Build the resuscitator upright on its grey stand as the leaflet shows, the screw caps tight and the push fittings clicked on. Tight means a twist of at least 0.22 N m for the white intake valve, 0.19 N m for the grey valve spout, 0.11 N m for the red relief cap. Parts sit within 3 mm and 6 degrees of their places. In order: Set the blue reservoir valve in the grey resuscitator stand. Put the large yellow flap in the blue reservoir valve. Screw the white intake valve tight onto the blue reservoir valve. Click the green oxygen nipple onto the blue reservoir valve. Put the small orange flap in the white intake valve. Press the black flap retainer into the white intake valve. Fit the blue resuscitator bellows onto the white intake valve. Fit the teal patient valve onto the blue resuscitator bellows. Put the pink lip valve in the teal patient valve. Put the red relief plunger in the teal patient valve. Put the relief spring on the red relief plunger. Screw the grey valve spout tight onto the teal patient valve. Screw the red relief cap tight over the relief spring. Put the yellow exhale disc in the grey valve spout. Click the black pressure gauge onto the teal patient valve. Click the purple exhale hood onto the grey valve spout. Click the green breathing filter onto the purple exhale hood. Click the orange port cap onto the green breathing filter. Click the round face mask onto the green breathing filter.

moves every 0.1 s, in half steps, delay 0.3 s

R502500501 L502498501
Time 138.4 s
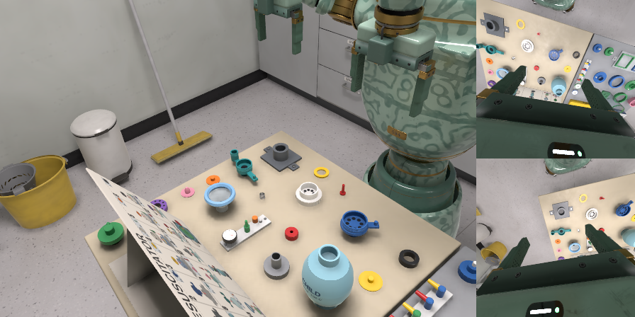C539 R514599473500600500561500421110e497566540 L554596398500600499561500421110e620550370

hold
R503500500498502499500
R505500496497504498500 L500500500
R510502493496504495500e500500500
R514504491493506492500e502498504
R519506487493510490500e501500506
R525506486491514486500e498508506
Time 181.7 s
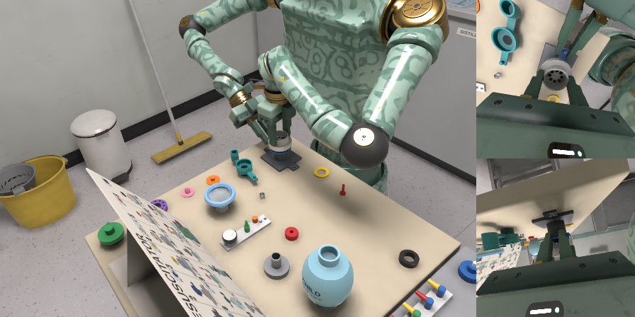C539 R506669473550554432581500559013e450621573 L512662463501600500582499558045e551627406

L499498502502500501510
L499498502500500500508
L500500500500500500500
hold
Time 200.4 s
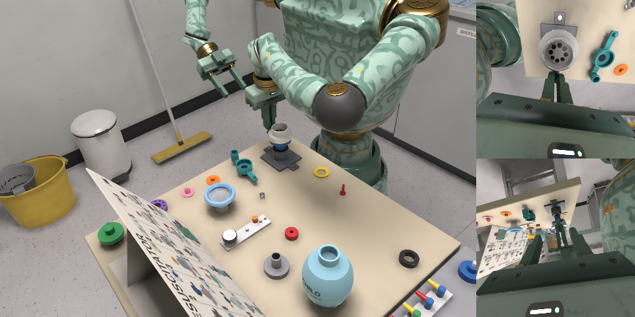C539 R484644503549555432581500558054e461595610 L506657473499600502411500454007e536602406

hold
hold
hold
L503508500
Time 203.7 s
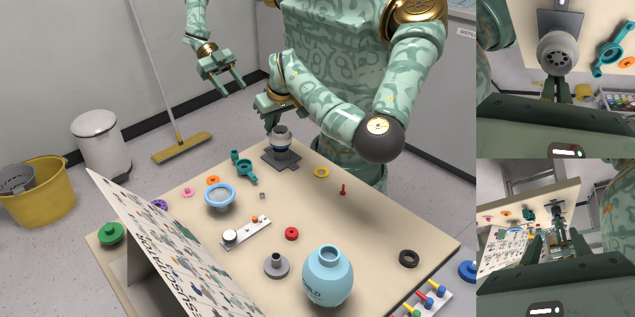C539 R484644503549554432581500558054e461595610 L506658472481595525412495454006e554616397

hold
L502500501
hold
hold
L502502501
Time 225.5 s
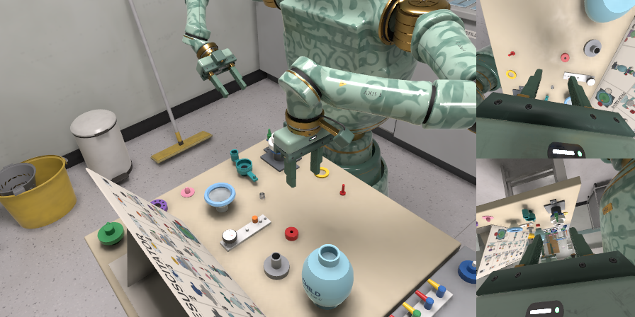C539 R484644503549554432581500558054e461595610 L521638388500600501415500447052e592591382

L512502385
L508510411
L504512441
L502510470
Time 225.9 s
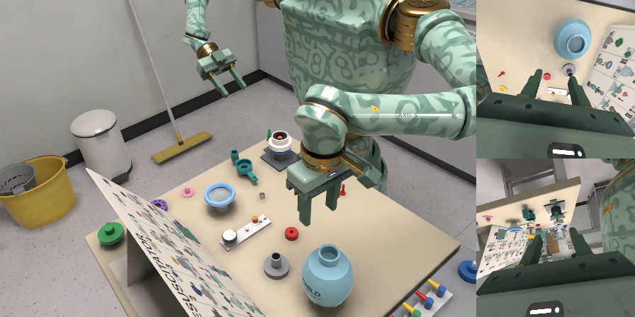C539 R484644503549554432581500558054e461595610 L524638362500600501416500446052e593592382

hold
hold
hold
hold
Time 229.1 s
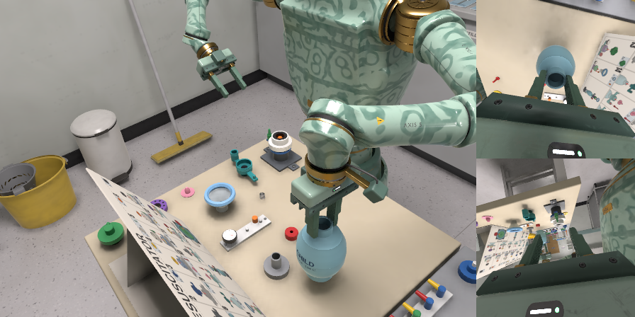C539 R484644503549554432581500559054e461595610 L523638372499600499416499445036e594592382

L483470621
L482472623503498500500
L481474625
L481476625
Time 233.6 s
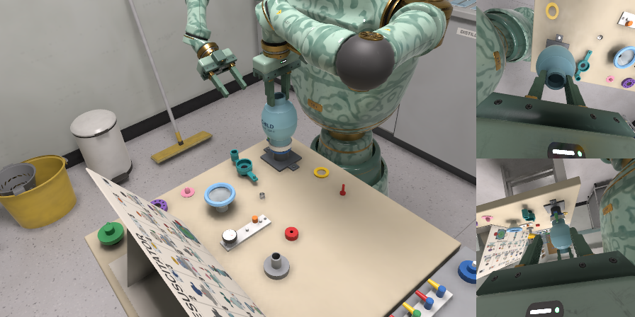C539 R484645503549554432581500558054e461595610 L512632464500600500418500442036e543577399

L502486501
hold
hold
L501508498
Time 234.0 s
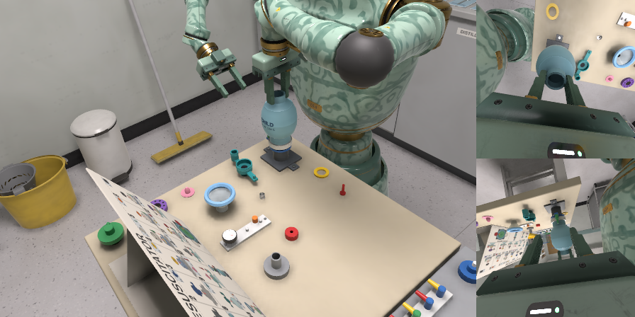C539 R484644503549554432581500558054e461595610 L512630464500600500419500442036e544575399

L503514500
L502512501
L500506500500500500510
hold
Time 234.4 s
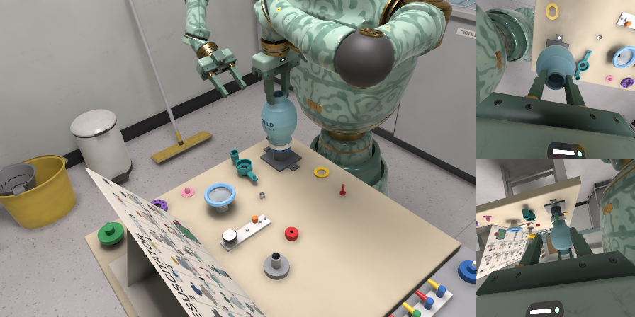C539 R484644503549554432581500558054e461595610 L512632464500600500419500442036e544576399

hold
hold
R502500497502496501500 L502498501
R506506478510480510500 L502490501
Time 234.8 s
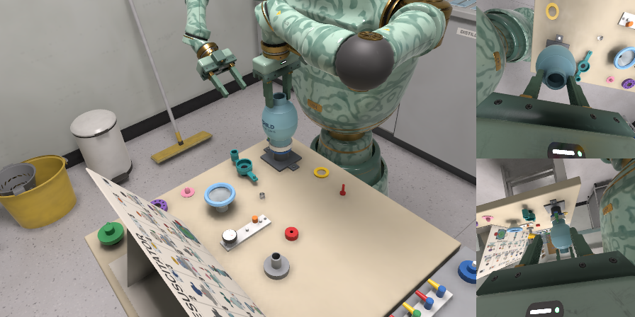C539 R484644503549554432581500558054e461595610 L512633464500600500419500442046e544577399

R510516455519460519500 L500480500
R512526432526442529500 L498470499e503484500
R513530418529432538500e420498304 L504462495500504500500
R510532411526426549500e443478283 L517462473500526500500
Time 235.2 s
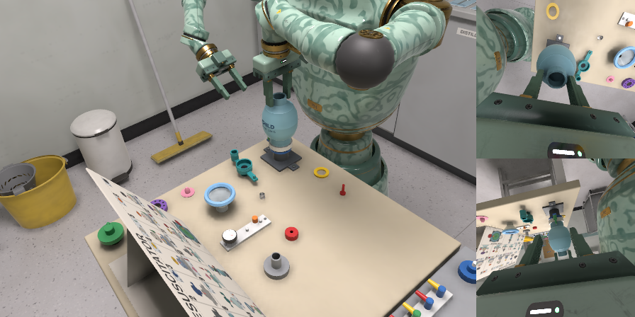C539 R485646498555562444571501570054e454598600 L512631464500600500419500442046e544575399

R508532407520422554500e477470280 L533472448500552500474
R508534404512422555500e508472295 L544510426500572500500
R505534402503422554500e533476316 L551548413500586500500
R500534401496424554500 L554570408500592500500
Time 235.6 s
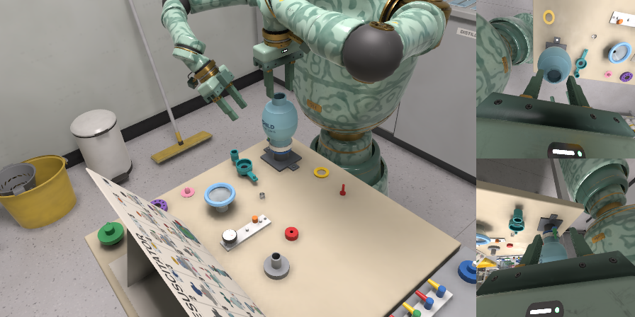C539 R486653480549586487525500597054e442595556 L515624459500600500409500459041e550573395

R501532404488428551500 L555574407499594502500
R502526420486442539500 L555574407499594502500
R501520441487458528500 L554572408499594502500
R500512470492478514500 L552570412499590502500e632570509
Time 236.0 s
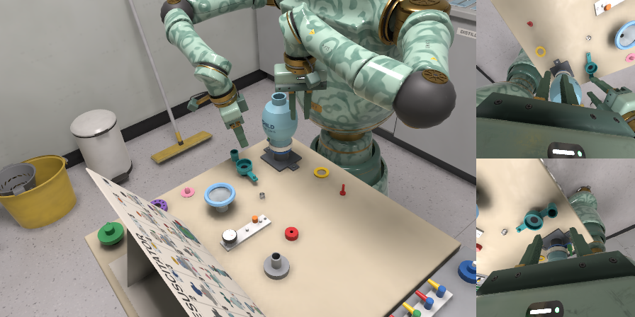C539 R487661456510599504463500593054e451592521 L528638437500600501405499532020e572594385

R501506491496492505500 L548566417497584500500e619552517
L537552435497566500500
L526536454497546500500
L515520476499524502500
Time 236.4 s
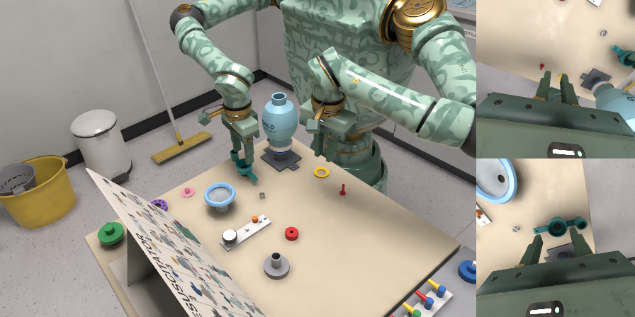C539 R486663450500600501451499587054e456594514 L538651420500600501438499579020e600609386

L505506494499508502500
L500500500
hold
hold
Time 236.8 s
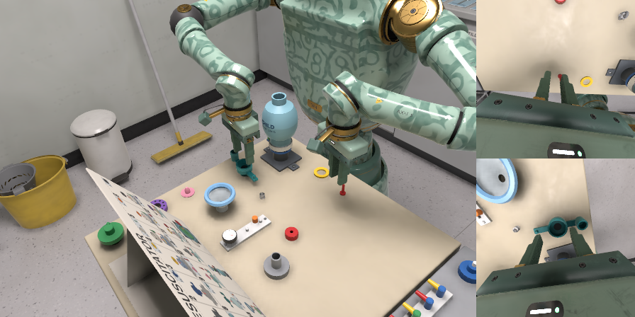C539 R487663451500600500451500587054e456594514 L541656414500600500457500590020e608610388

hold
R498510506
R497522508
R498528506
R499530502
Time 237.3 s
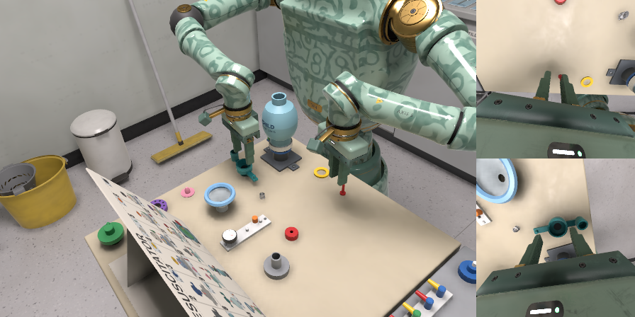C539 R486665451500600500451500587054e456595514 L541656414500600500457500590020e608610388

R500530500
R502526501
R502516501
R500508500
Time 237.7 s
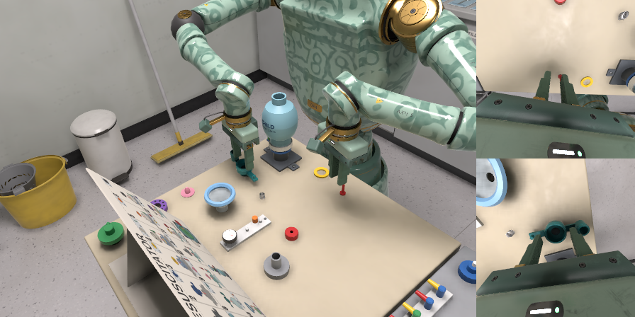C539 R486671452500600500451500587054e456599515 L541656414500600500457500590020e608610388

hold
hold
R502498501498500499460
R502498501500500500460
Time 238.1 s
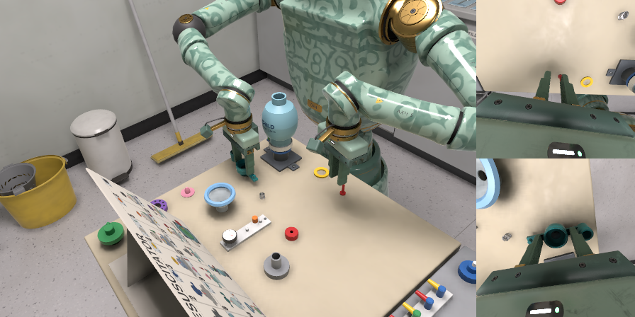C539 R486673452500600500451500587054e456601515 L541656414500600500457500590020e608610388

R500498500500500500460
R500498500500500500490
R499498502500500500490
R500492503500500500490
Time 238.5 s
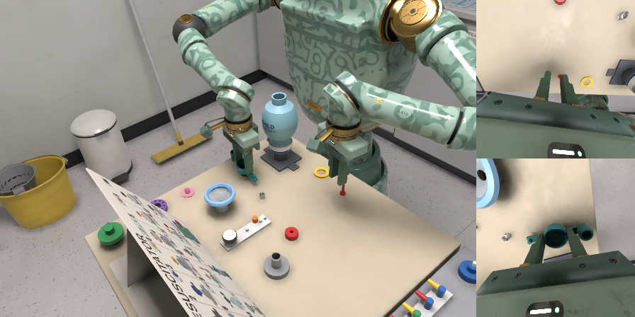C539 R486673452500600500451500587043e456601515 L541656414500600500457500590020e608610388

R503480502
R511450505
R519420509500498500500
R525402513
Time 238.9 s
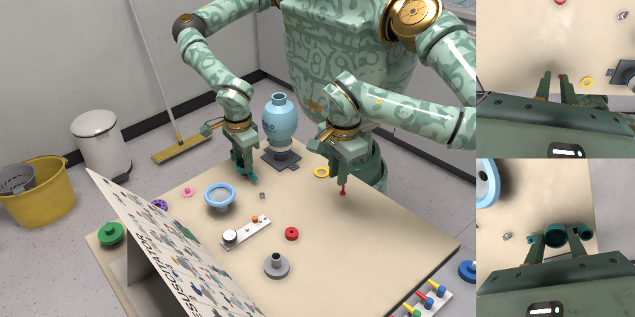C539 R486671452501600500451500587043e456600515 L541656414500600500457500590020e608610388

R528392516502496501500
R528390516
R529388514
R531390515501498498500
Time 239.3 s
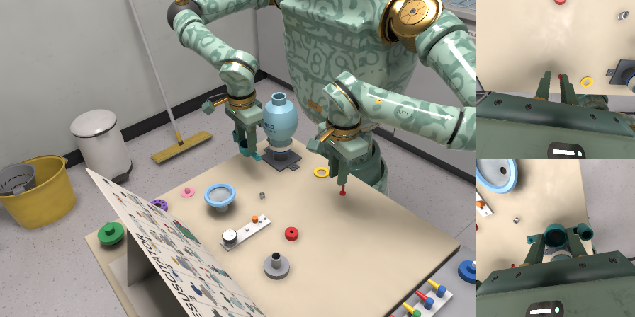C539 R491652454500600499449500586043e455586516 L541656414500600500457500590020e608610388

R536392519501496498500
R547400524500494500500
R558418530502494501500
R571454535503494500500
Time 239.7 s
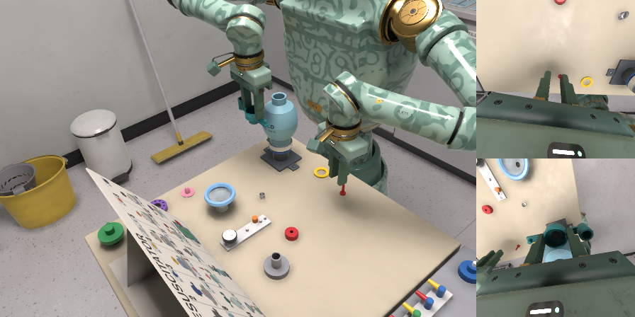C539 R498625458500600499447501585043e457569517 L541656414500600500457500590020e608610388

R577488537501494498500
R564506531501494498500
R545508523
R526504512500498500500
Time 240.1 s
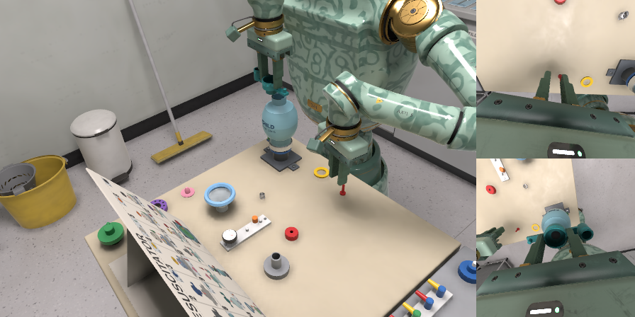C539 R512617464500600500444500583043e462558516 L541656414500600500457500590020e608610388

hold
hold
hold
R485502494
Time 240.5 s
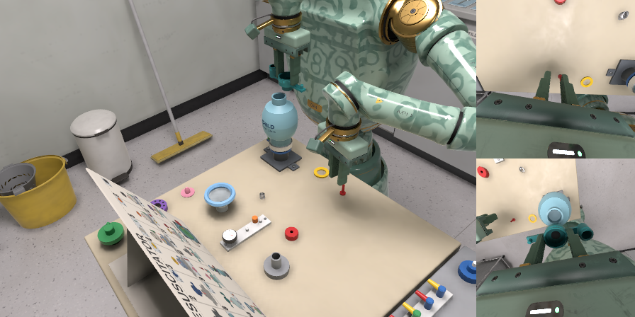C539 R518619467500600500442500582043e464557514 L541656414500600500457500590020e608610388

R473504486
R472506484
R480508490
R491508496
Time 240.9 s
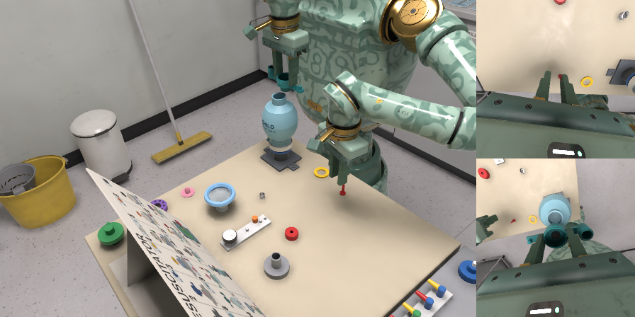C539 R514619465500600500442500582043e462558514 L541656414500600500457500590020e608610388

R498508499
R500508500
R500510500
R502516501
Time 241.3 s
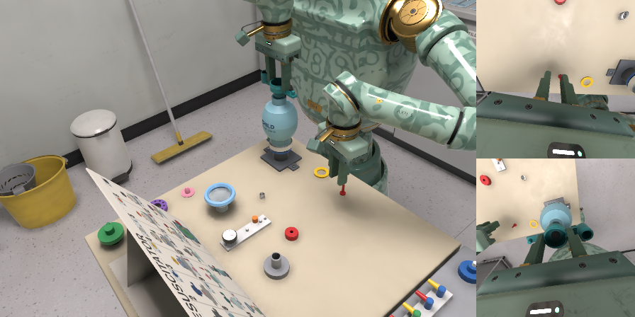C539 R512621464500600500442500582043e461560514 L541656414500600500457500590020e608610388

R502520501
R500514500
R500508500
R502508501
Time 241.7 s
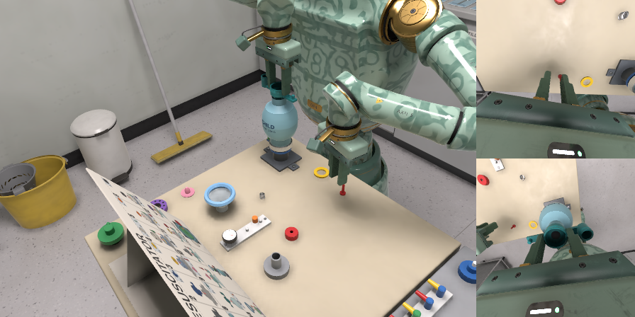C539 R512625464500600500442500582043e461563514 L541656414500600500457500590020e608610388

R500510500
R500514500
R500518500
hold
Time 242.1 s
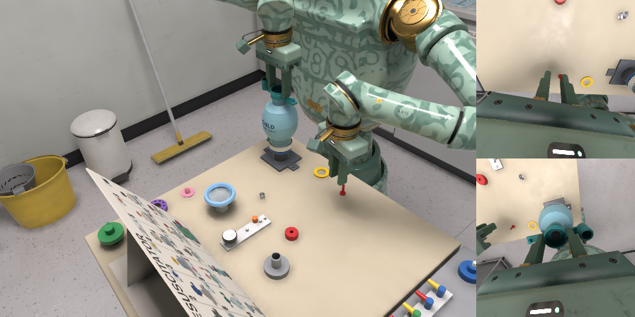C539 R512625464500600500442500582043e461563513 L541656414500600500457500590020e608610388

hold
R500526500
R500534500
R500534500
R501530498
R500516500
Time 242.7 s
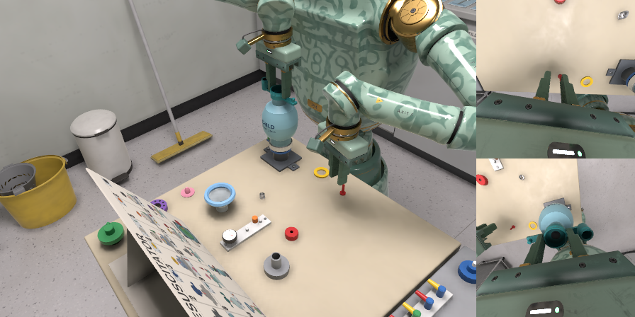C539 R512626464500600500442500582043e461564513 L541656414500600500457500590020e608610388

R500502500
R500492500
R503486500
R502486501
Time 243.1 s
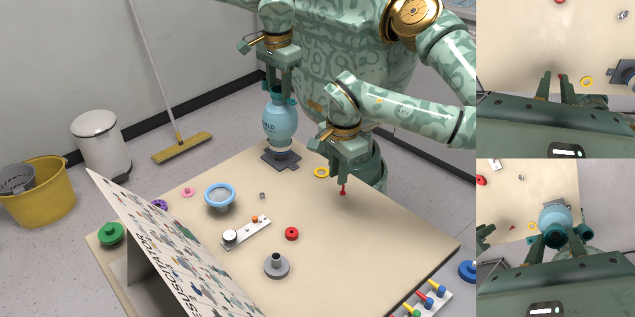C539 R512626464500600500442500582043e461564513 L541656414500600500457500590020e608610388

hold
hold
hold
R502504501
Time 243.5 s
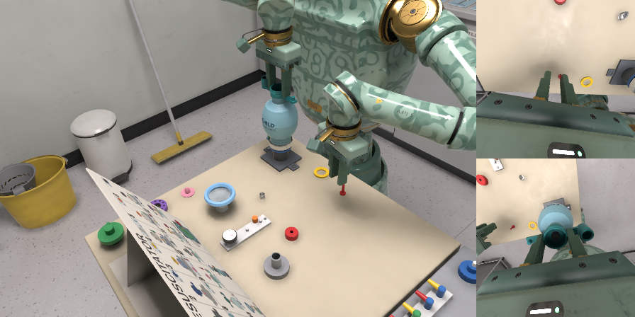C539 R512624464500600500442500582043e461562514 L541656414500600500457500590020e608610388

R502510501
R502510501
R500504500500500497510
R502500501500500500507
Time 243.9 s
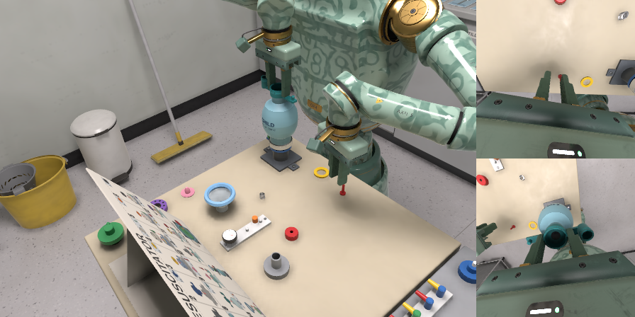C539 R512625464500600500442500582043e461563513 L541656414500600500457500590020e608610388

R502500501500500500500
hold
hold
R500494500
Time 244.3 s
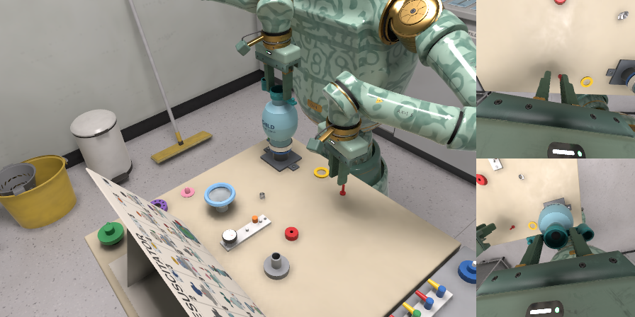C539 R512626464500600500442500582050e461564513 L541656414500600500457500590020e608610388

R500486500
R500476500
R496470499
R469468488
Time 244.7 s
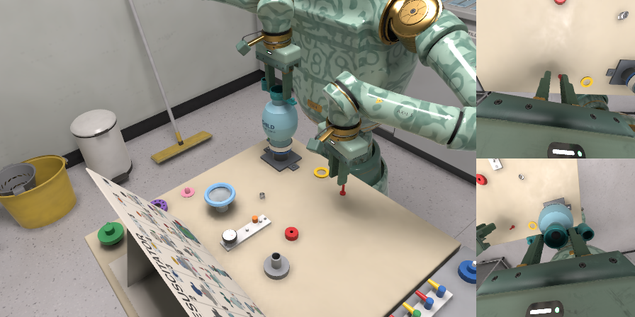C539 R512625464500600500442500582050e461563514 L541656414500600500457500590020e608610388

R442476475500500500476
R423512466500502500500
R419554466
R415574463500502500500
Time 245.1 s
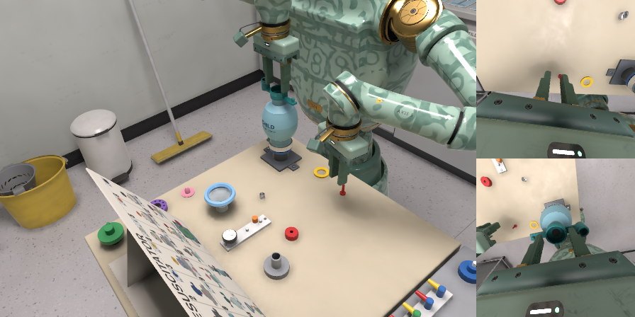C539 R508619462500600500442500582050e460561516 L541656414500600500457500590020e608610388

R414578462
R414574462497502500500
R412572461
R412570461499502502500
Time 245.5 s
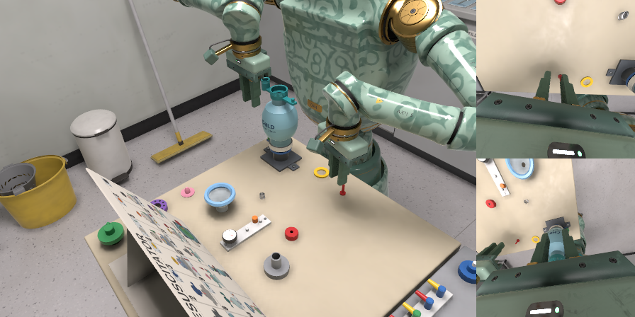C539 R490630454501600501443500582026e455574517 L541656414500600500457500590020e608610388

R412572461499502502500
R412574461498502503500
R417574462498502503500e520552475
R424572465497502500500e528546468
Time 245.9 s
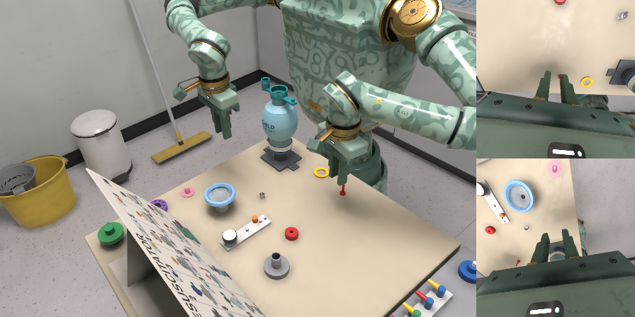C539 R469648445501600501444500583026e455588515 L541656414500600500457500590020e608610388

R432570468497502500500
R449560475
R467544484498502503500
R484522491
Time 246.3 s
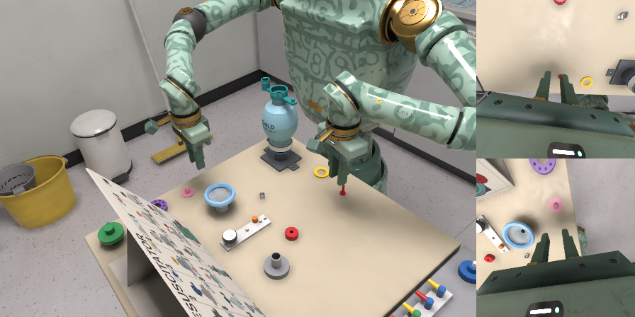C539 R452664438502600501446500584026e461599508 L541656414500600500457500590020e608610388

hold
hold
hold
hold
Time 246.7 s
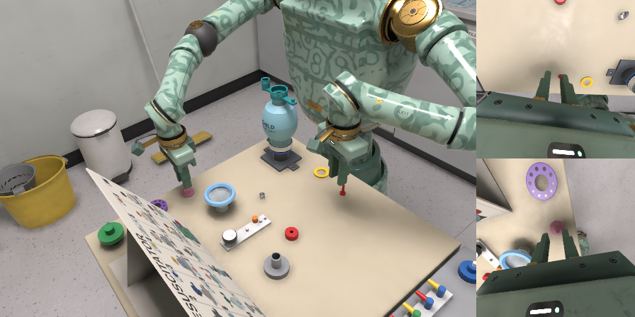C539 R447670436501600500446500584026e465603505 L541656414500600500457500590020e608610388

hold
hold
R502498501
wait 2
R501508506
